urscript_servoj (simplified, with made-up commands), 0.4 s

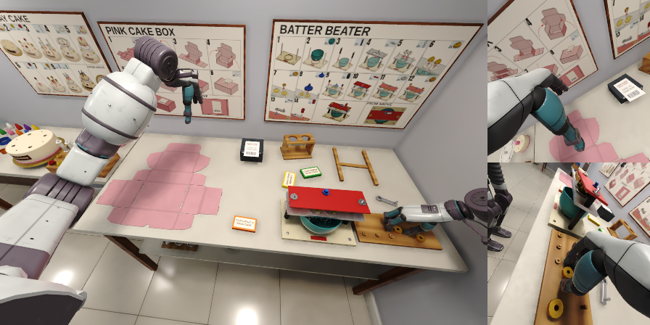R joints 10 64 -14 83 103 -69 -84, 492 -555 35, 1 0 -100, 29 96 0, 38, tips 22 29 153, 34 88 155, 9 87 155. L joints 53 39 -26 103 39 -92 28, 743 286 348, 0 0 -100, -100 0 0, 119, tips 21 13 152, 30 -130 154, 6 -130 154. Torso joints 569. Base. Camera 106 9 748, 68 8 -73, 12 -99 0
right: servoj([0.1664, 1.1242, -0.2420, 1.4571, 1.7981, -1.2116, -1.4703])
right: rq_move(173)
right: set_thumb([0.022, 0.029, 0.153])
right: set_index([0.034, 0.088, 0.155])
right: set_middle([0.009, 0.087, 0.155])
left: servoj([0.9226, 0.6751, -0.4596, 1.7921, 0.6740, -1.6120, 0.4954])
left: rq_move(0)
left: set_thumb([0.021, 0.013, 0.152])
left: set_index([0.030, -0.130, 0.154])
left: set_middle([0.006, -0.130, 0.154])
set_torso([0.569])
set_base([0.000, 0.000, 0.0000])

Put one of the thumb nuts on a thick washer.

right: servoj([0.1689, 1.1173, -0.2450, 1.4501, 1.7928, -1.2099, -1.4761])
right: rq_move(175)
right: set_index([0.034, 0.087, 0.155])
right: set_middle([0.009, 0.087, 0.154])
left: servoj([0.9237, 0.6744, -0.4603, 1.7915, 0.6734, -1.6124, 0.4955])
set_base([0.000, 0.000, 0.0001])
